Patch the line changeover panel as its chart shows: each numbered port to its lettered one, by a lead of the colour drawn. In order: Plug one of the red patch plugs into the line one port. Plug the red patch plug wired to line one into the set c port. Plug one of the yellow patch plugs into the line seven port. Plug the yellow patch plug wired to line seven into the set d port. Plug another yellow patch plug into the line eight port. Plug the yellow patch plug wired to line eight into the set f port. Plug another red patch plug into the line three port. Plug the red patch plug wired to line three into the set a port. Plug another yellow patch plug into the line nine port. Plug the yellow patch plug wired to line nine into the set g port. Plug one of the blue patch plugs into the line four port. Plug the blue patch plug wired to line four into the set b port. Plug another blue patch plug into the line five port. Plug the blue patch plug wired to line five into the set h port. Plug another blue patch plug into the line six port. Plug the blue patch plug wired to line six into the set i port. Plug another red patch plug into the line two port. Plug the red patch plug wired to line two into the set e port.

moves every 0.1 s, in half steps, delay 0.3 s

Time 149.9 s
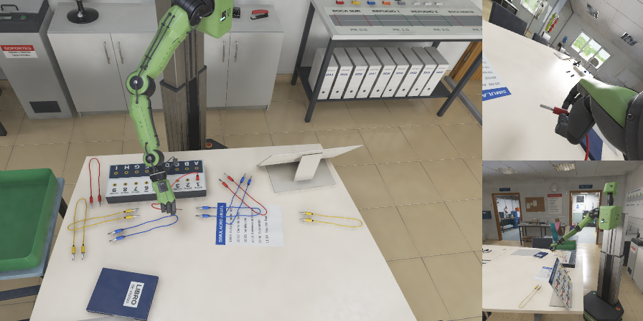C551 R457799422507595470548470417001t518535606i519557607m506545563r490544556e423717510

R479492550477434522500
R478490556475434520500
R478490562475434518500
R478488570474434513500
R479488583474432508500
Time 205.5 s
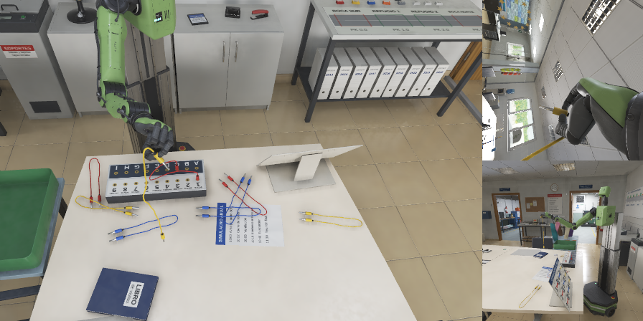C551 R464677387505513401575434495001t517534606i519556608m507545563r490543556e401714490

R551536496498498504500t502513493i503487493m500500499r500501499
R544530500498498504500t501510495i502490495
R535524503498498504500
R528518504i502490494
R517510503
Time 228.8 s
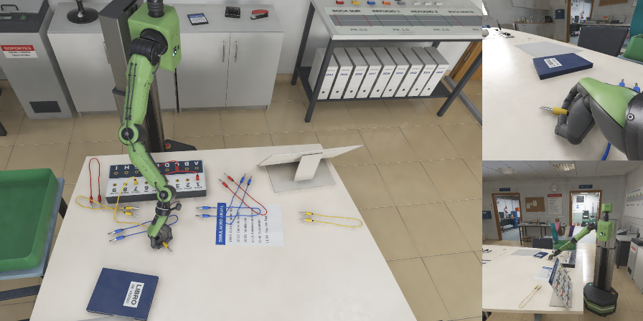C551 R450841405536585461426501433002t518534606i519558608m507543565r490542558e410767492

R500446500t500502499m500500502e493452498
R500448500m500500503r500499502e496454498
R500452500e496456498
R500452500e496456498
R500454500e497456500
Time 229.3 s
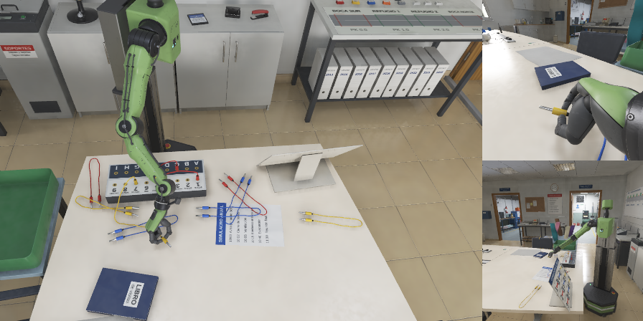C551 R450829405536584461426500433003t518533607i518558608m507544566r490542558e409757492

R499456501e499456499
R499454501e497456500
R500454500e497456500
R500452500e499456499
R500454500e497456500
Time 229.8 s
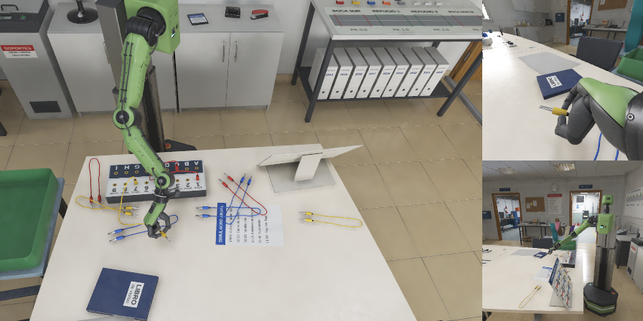C551 R450816405536584460426500433003t518533607i518558608m507544567r490541559e409744492

R499454499e499456499
R500456500e500456500
R500456500e499456501
R500458500e500458500
R500462500e504460502
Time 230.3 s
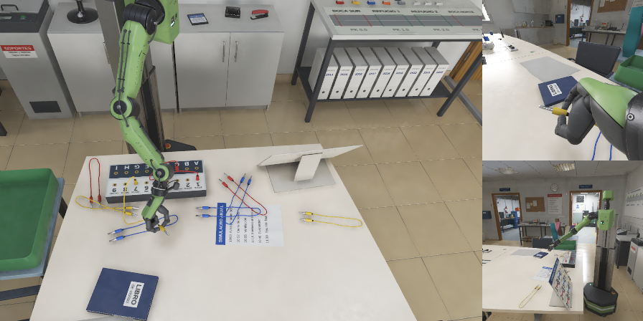C551 R450803404536584460426500433003t518533607i518558608m507544567r490541559e409732492

R500474503e504468502
R501486501e501484501
hold
hold
hold
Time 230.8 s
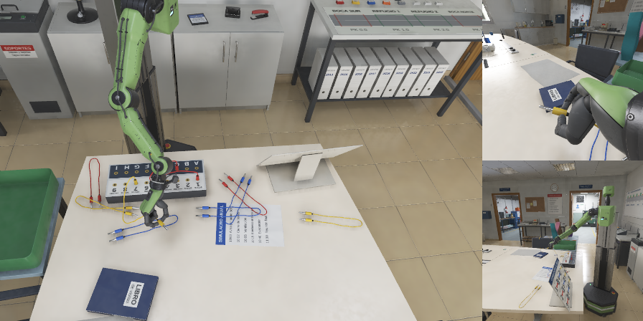C551 R450794405536585461426501433003t518533607i518558608m507544567r490541559e410721492

hold
hold
B500500495
B500500482
R497500500 B500500466
B500500459
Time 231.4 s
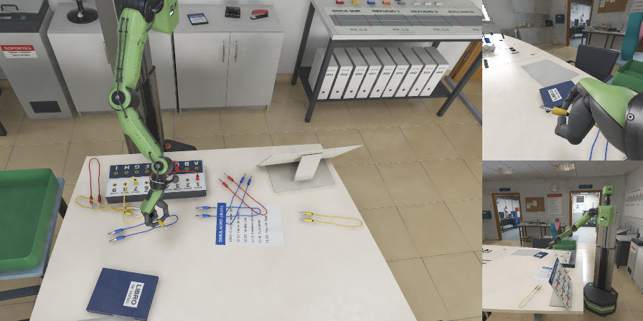C551 R450794405536585461426501432003t518533607i518558608m507544567r490541559e410720492

B500500465
B500500483
hold
R507498502
hold
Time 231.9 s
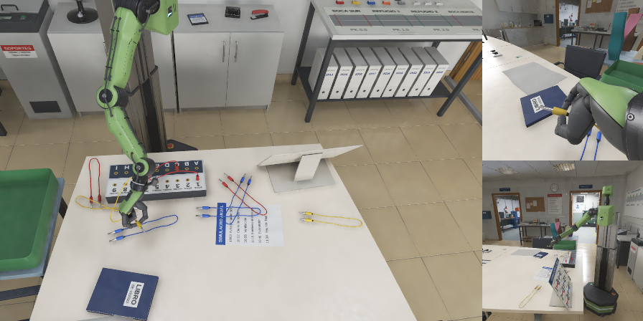C551 R428794402532585457419501441003t518533607i518558608m507544567r490541559e398720493

hold
R497500500
hold
hold
hold
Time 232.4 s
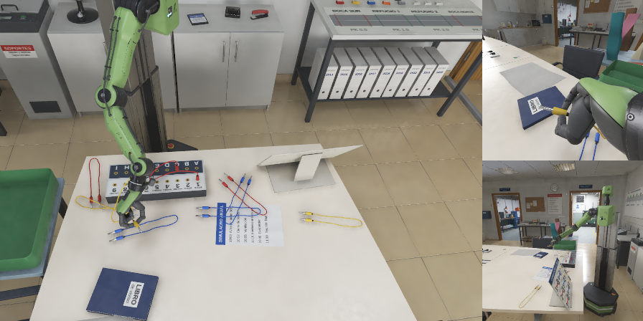C551 R428794402532585457419501441003t518533607i518558608m507544567r490541559e398720493

hold
hold
hold
hold
hold
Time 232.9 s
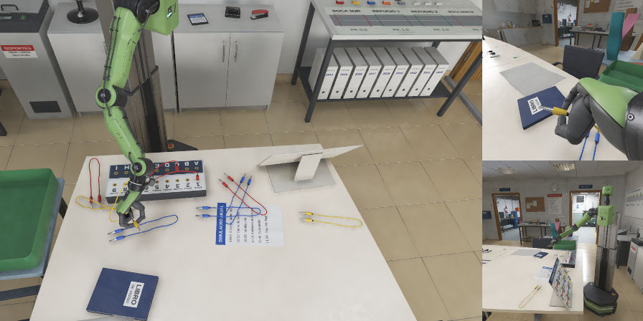C551 R428794402532585457419501441003t518533607i518558608m507544567r490541559e398720493

hold
R504502504501488507500i501495498m500500501r500500502
R508504509504474513500t500506497i501493496r500500501
R514508515504460519500t501510495i502490494m500500499r500500499
R518510519505448526500i502490494m500500497r500501497
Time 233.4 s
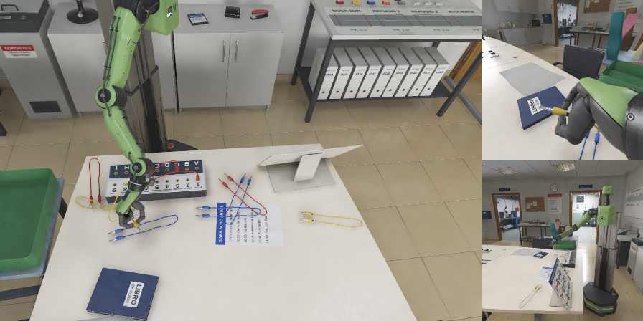C551 R428794402532585458420500440003t518533607i518558608m507544567r490541559e398720493

R519510523503440530500t501510495
R522510526502438531500m500500497r500501498
R522510529500438533500m500501498r500501498
R520510530498436532500
R519508532496436531500
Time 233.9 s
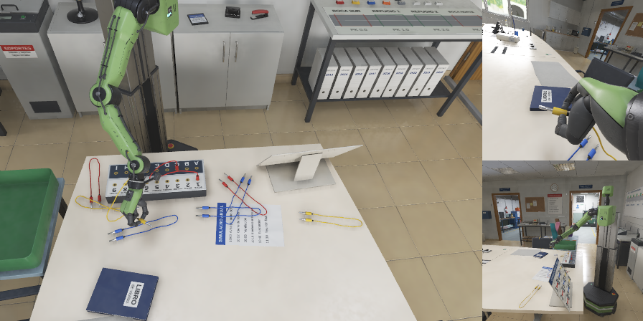C551 R432797407526593474455488411002t517534606i519557608m507544565r490542558e393720494

R519506535492436529500t501511494i502489494m500500499
R520504536489436529500t501510495i502490495
R523502536488436528500i501490495
R523500536485436528500
R524498538482436525500t502511495i500489494
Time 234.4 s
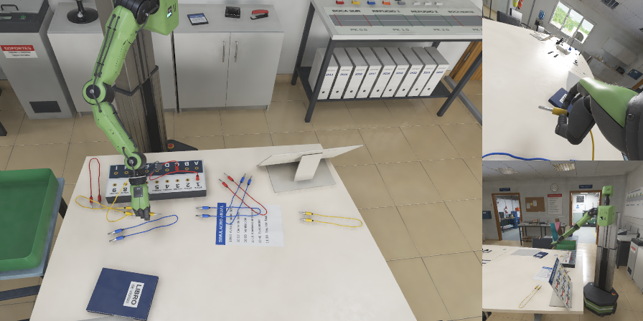C551 R437799416510598481519479404002t517534606i521557608m507545563r490543556e386719496

R526494539481438523500t502510495i500490494
R527490540477438522500t502511495i500489494
R528490542474436519500t502510495i499490495
R530488543471436516500t502511494i501490494
R532486546470438515500t502513492i500488492
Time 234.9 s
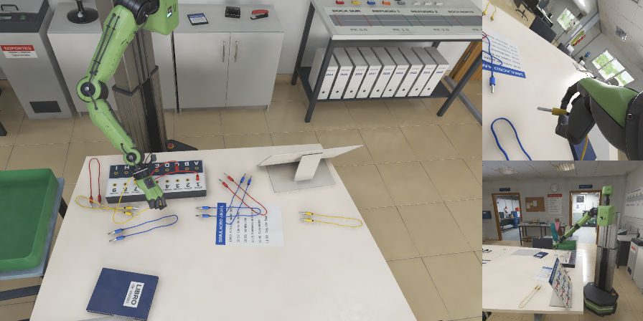C551 R443798425501594467574477437002t517534606i520557608m507545563r490543556e381717497

R531484551467438512500t502515491i502486491
R531484556466440507500t502517490i503484490
R531484562463440504500t503519489i504483489
R527486573462440500500t503521487i505481487
R519490584460442499500
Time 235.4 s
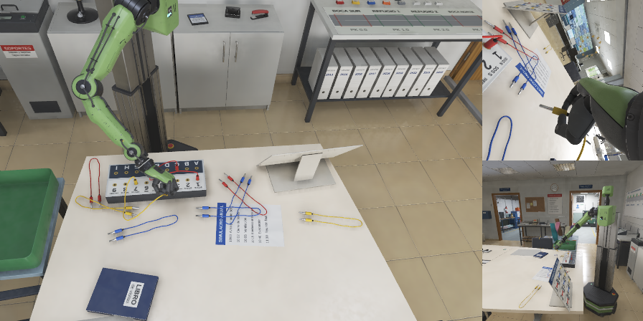C551 R453794437515582445598480497001t518534606i519556608m507545563r490543556e376715499

R501504600461448496500i504481487
R482518613463454493500
R461528616472466493500
R447534610479478495500
R443532597483486497500
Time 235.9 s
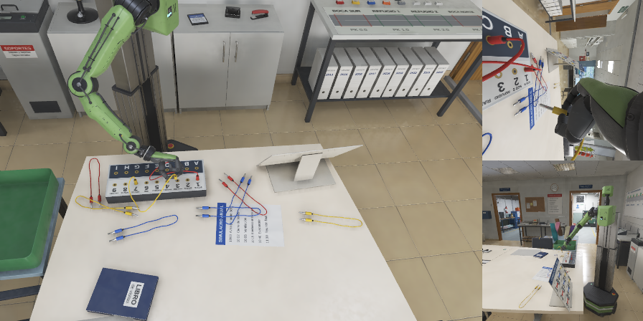C551 R459792460548558434584489552001t518535606i519556608m507545563r490543556e370717505

R448528582487492498500
R458520561492496500500
R470514542496498501500t501517491i503484490
R484506521t501512493i502488493m500501499r500501499
R496502507499500501500t501509495i502491495
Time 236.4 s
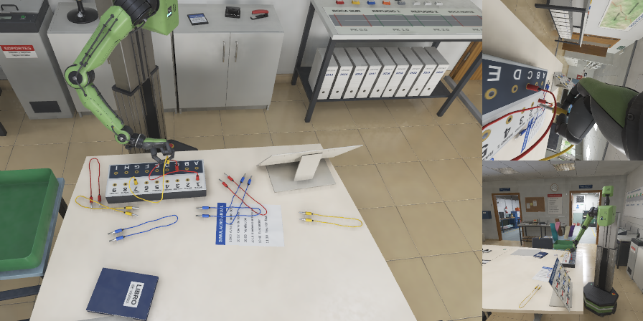C551 R446800486561544434575497567001t518535606i519556608m507545563r490543556e360721523

hold
R500498500500500500500t501510495i501489494m500499500r500499500
hold
hold
hold
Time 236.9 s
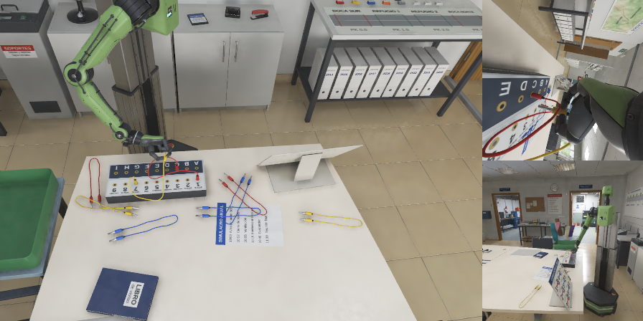C551 R443801490561543433574499567002t518534606i521557608m507546562r490544555e358721527

Ri495491495m500500501
hold
hold
hold
hold
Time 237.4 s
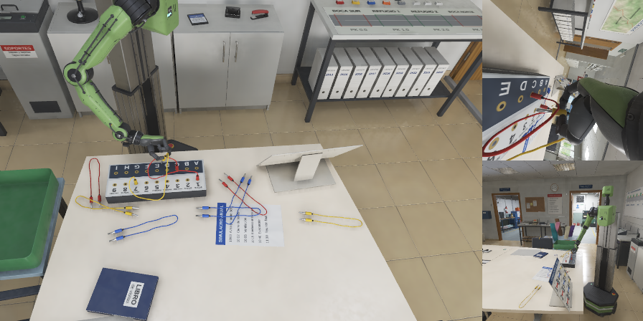C551 R443801490561543434574499567001t517534607i521556608m507545562r490543555e358721527

hold
hold
hold
R500502500
R500512500496502496500
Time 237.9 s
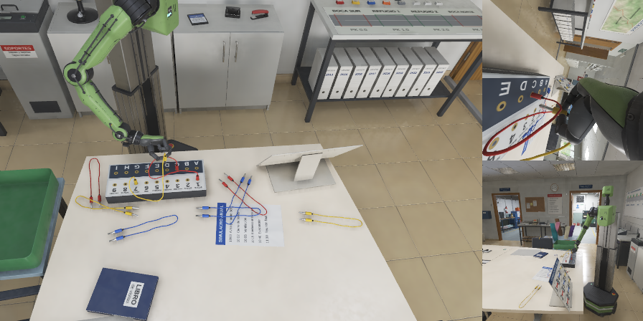C551 R443801490561543434574499567002t518534606i518556608m507545563r490543555e358721527

R500522500492504494500
R500534503490506493500
R500538503490508493500
R500534503495508494500
R501524501499506499500t501513493i503487492
R501514501t501513494i502488493
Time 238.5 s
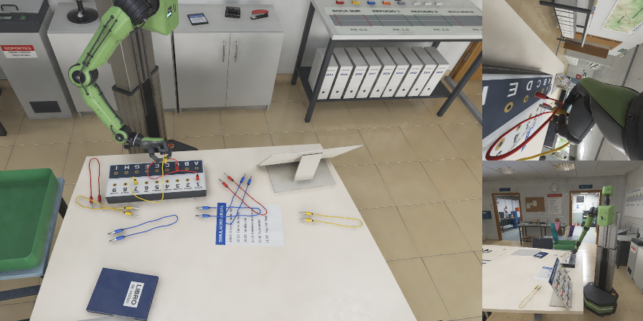C551 R443805490561537430576499565002t518534606i518556608m507545563r490543555e362726531

Rt501511495i502489494
hold
hold
hold
hold
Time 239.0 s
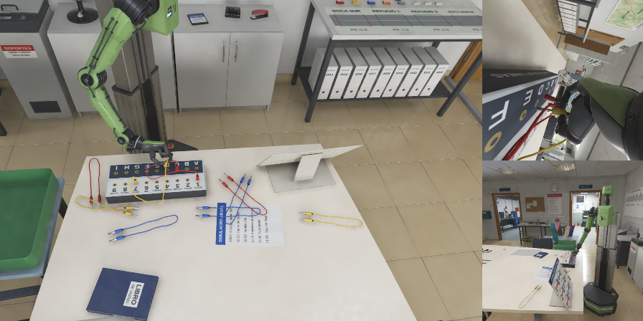C551 R443811490558534426579499562001t517534607i523556608m507545563r490543555e367731535

R501500499
R503500500500500500500
hold
hold
hold
R500502497509502497500
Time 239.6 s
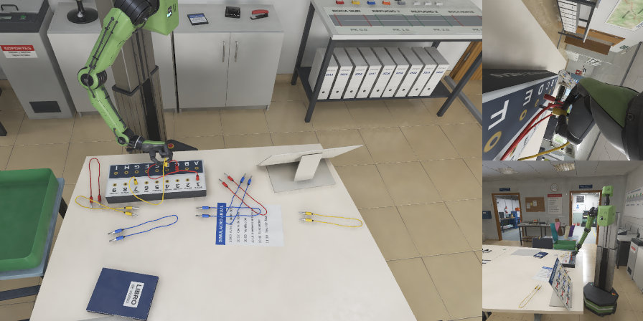C551 R443811490558534426579499562002t517534607i519556608m507545563r490543555e367731535

R500506497514504495500
R500510497510504496500
R500512500504504499500
R501510501
R501508501
hold
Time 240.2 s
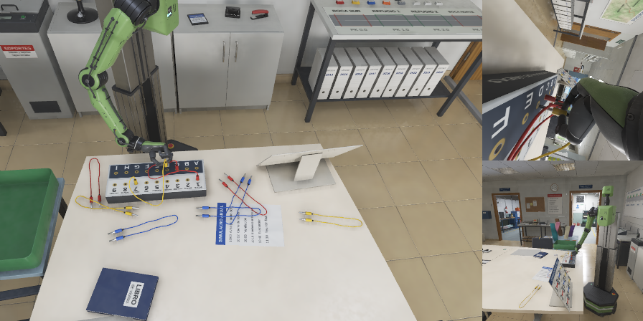C551 R443812490557538427580493559002t517534607i519556608m507545563r490543555e368731534

R500502500500500500500
hold
hold
R499504501
R500508503500502500500
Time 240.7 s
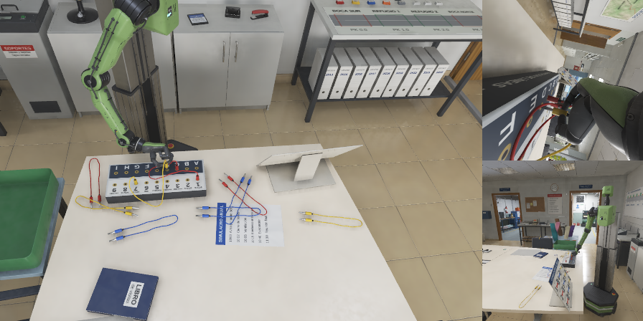C551 R443814490556538427581492558002t517534607i519556608m507545563r490543555e370732535

R501510501
R500514500500502500500
R500518500500504500500
R500520500t502514493i503487493
R500520500500504500500t502516491i503486491
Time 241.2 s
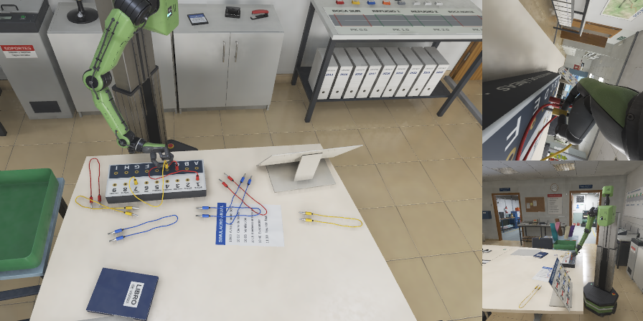C551 R443815490555538426582492557002t517534607i519556608m507545563r490543555e371733536

R497524500500504503500t503518490i503484490
R499524499500504503500t505519489i504482488
R499522499501504501500t505521487i504480486
R497518500t505522487
R499514499
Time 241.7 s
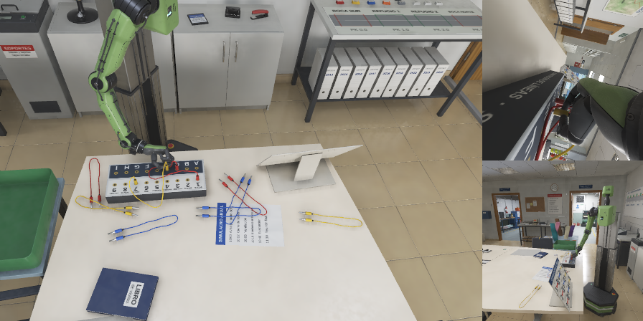C551 R443820490553537424584492554001t515534606i519556608m507545563r490543555e375736537

R497514500500502503500
hold
hold
hold
R497510500r500500501
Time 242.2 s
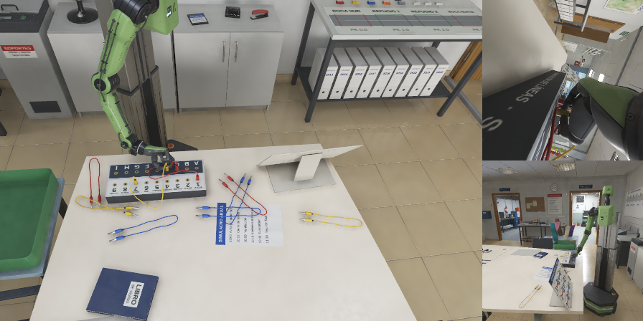C551 R443821490552537423584492553001t514535606i519556608m507545563r490543555e378738537

Rt506515492i503486490m500499502r500499503
R499508499t504503498i500499497m500499506r500497506
Rt504494501i499509500m500497508r500498506
R499506499t504492501i499510500m500499508r500499506
R500502500t503491502i499510501r500500505
R501498501t501496500m499501503
R498494504500498500500t500499500i499504500
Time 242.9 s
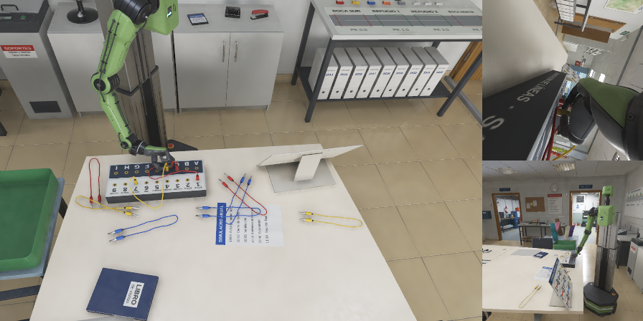C551 R443822490552538423584492553002t515534605i518559607m507543568r490541561e378738537

R488484517500496500500t499501500
R478470532501492499500i500500499
R467446544503486500500t500501500i501497500
R463422548504482499500i500497500
R466410540503478497500
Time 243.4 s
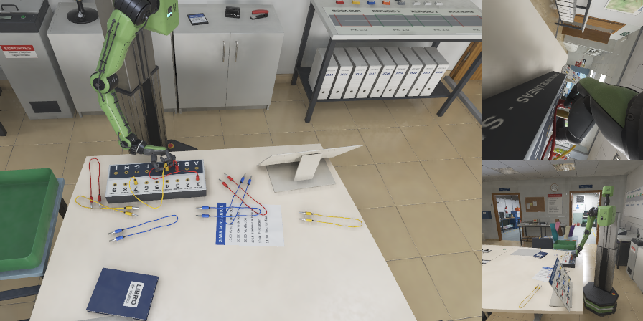C551 R442821492553538424584492554015t518526607i517570608m506543574r490541566e375736538

R475412529503474497500i500499500
R485428519503478494500
R493450512502482493500
R496472507
hold
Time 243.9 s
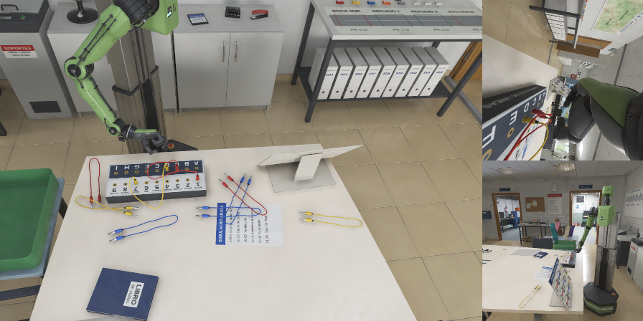C551 R434801503565540436573490568013t517527607i517567608m506543574r490541566e354720536

hold
hold
R504490496511498500500
R509480492523494501500
R513470485534490504500
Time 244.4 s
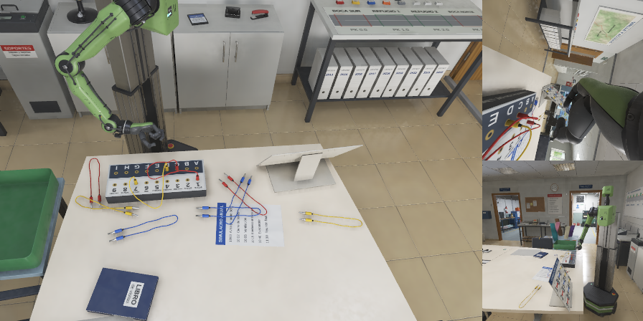C551 R433794505571539442567487573013t517528607i517567608m506543574r490541566e350714532

R513466479545490510500
R514474471550492519500
R511484465549498526500
R506492459547506533500
R503498456544512535500
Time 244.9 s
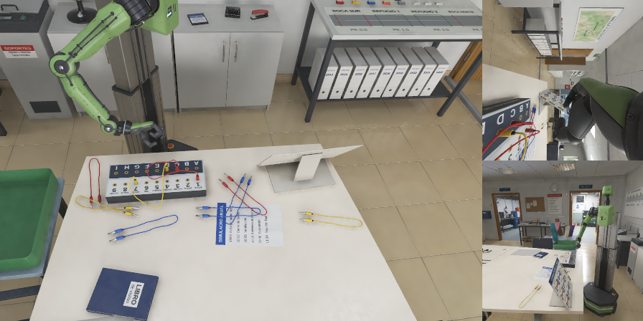C551 R435789503573554458563471572013t517528607i517567608m506543574r490541566e350707520

R500502453543520537500
R499506449540528537500
R499508446537536537500
R498506445536542535500
R498506442533548532500
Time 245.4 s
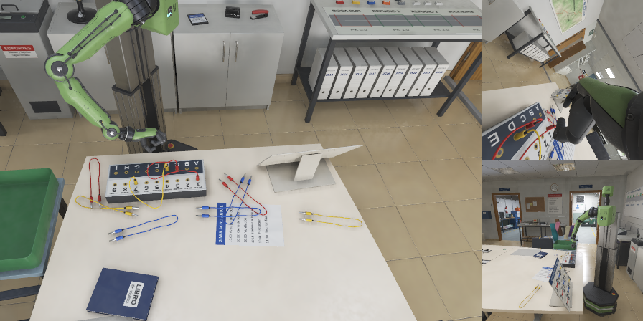C551 R436788493549586485578464552013t517528607i517567608m506543574r490541566e357695500

R498506439529554528500
R498506436525560523500
R496504435522562521500
R496502435521564516500
R494502435517566512500
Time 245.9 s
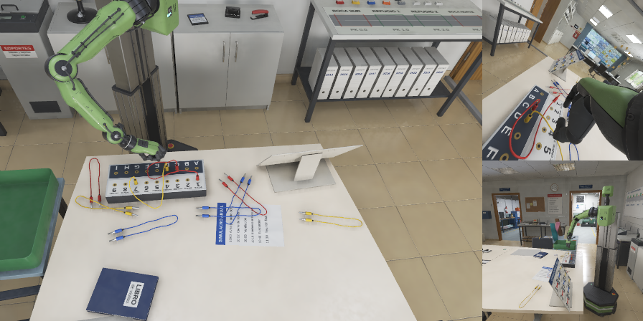C551 R434790477517598503598483505013t517528607i517567608m506543574r490541566e364688489

R492502433512568507500
R488502435510568505500
R479504437506568503500
R471506440503568500500
R455512446501570499500
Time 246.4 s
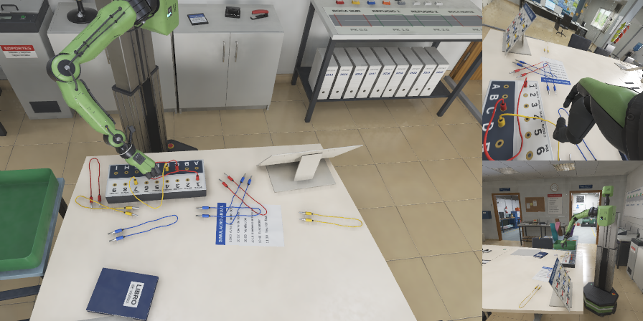C551 R432791460509599514584501445013t517528607i517567608m506543574r490541566e368686486

R439516456500570500500
R419524466497568503500
R403530479496566504500
R403528490494558505500
R411522499494548505500
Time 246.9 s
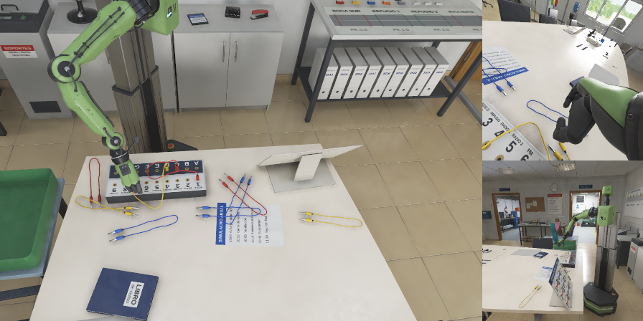C551 R421793444517598510533504406013t517528607i517567608m506543574r490541566e367688487

R432516504496536504500
R452512504496524504500
R476506503498512504500
R491502503
R499500501500500500500
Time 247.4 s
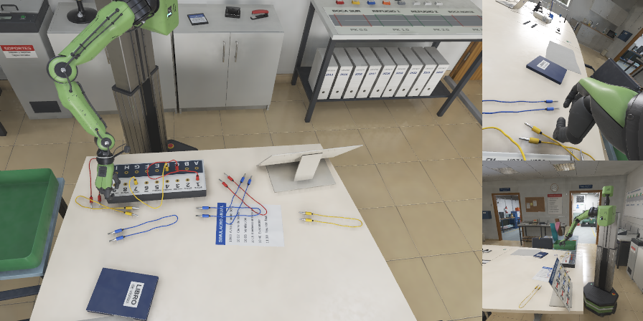C551 R397800440515599498483501402013t517528607i517567608m506543574r490541566e362693494

hold
R501500501
R501508501e500510500
R501524501e500526500
R500540500e500542503
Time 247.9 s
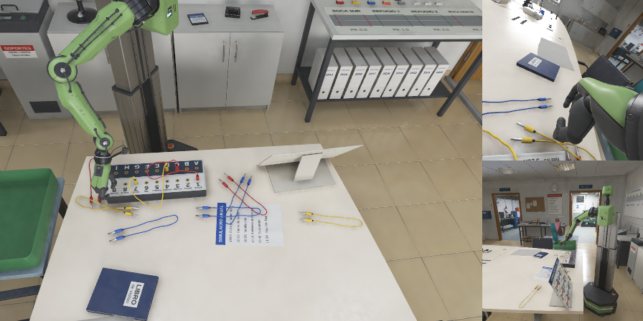C551 R394801441513599496477500403013t517528607i517567608m506543574r490541566e361694495

R501550499e500556508
R501548499e500552506
R500542500e500544500
R500538500e500538497
R501534501e500534494
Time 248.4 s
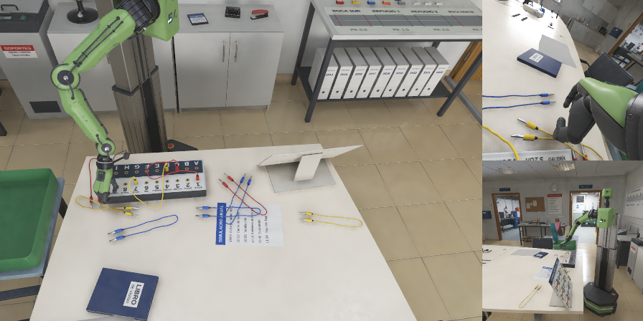C551 R394811441514599496477500403013t517528607i517567608m506543574r490541566e361703496

R501524501e500518489
hold
hold
hold
hold
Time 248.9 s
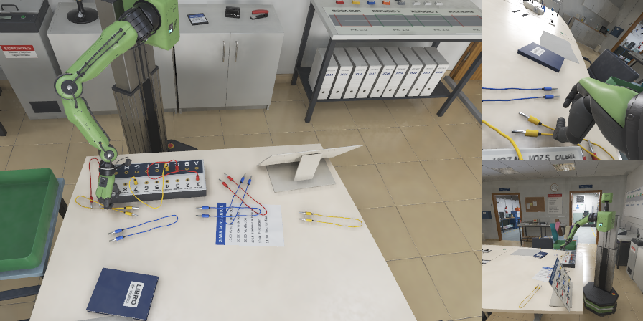C551 R394820441514599496477500403013t517528607i517567608m506543574r490541566e361712495

hold
R507514499
R514530498500498500500
R523544498499498501500
R528548498
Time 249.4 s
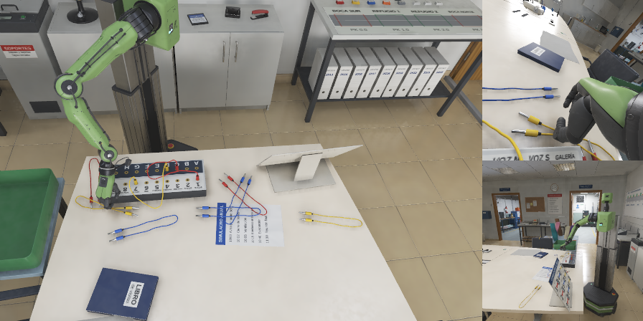C551 R394820441513599496477499403013t517528607i517567608m506543574r490541566e361712495

R527546497
R524538497
R519530496
R514524498500500500500
R511522498
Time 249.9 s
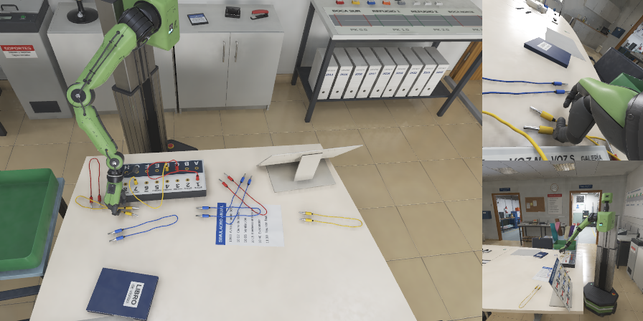C551 R400832440513599496478499402013t517528607i517567608m506543574r490541566e365729503

R511520498500500500500
R511518498
R510518499500500500500
hold
hold
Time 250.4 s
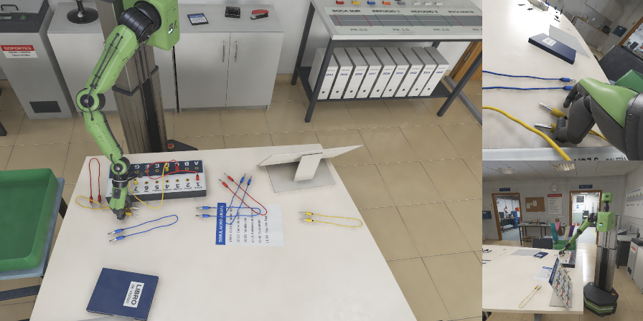C551 R404838440513599497479500402012t517528606i517567608m506543574r490541566e371738507

R500510494500500500500t501496503
Rt500494503
Rt500493504
Rt500498505i500496500
R499510490t500499504i500495500
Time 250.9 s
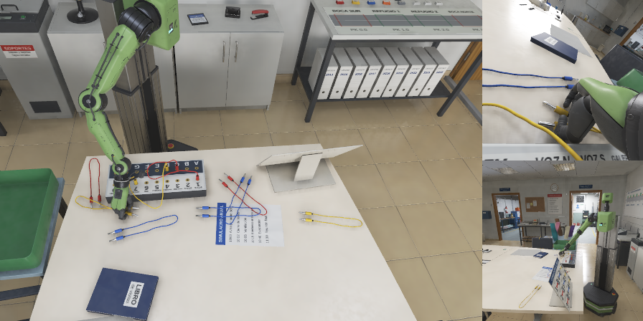C551 R405839440514599497479500402009t517531603i517567608m506543574r490541566e373739507

Rt500498504i500495500
R499512487t500497503i501495500
R500498497500500500500t499486505i500501500
Rt497479510i500498498
Rt496474511i500496497
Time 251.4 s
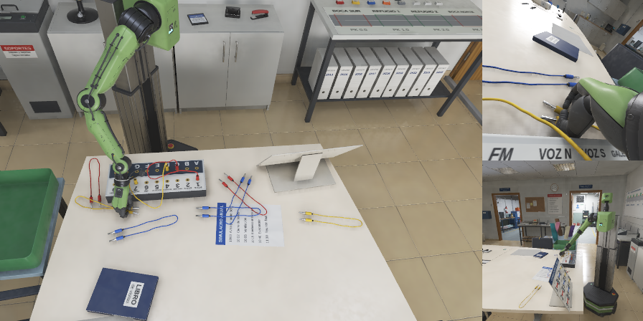C551 R406840444514599500480503402000t520545598i517565609m506543574r490541566e372738508

Rt495471512
R506490456t495470512i501494497
Rt495470511i501495498
Ri500499500
Rt499487504
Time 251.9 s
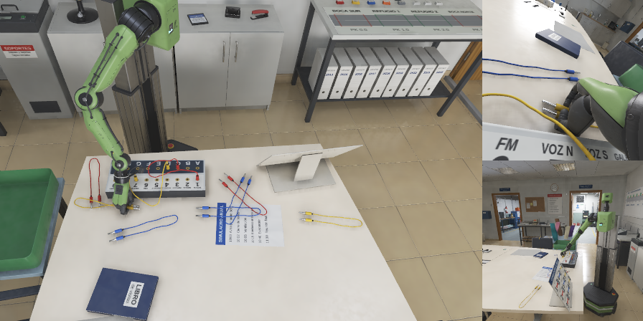C551 R405839447515599501481504402003t519536601i517566608m506543574r490541566e369738509

R502504496500500500500t501492502i500501501
Rt502495501
R502506490t501497499
Rt500499498
hold
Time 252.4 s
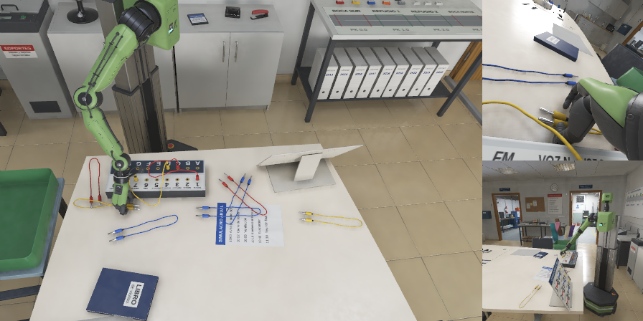C551 R405838446514599500481503402018t516520608i518564607m506543574r490541566e369737508

Rt501501498
Rt501508499
R499500496500500500500t500509499
Rt500504500i500499500
Ri500498499m500500499r500500499
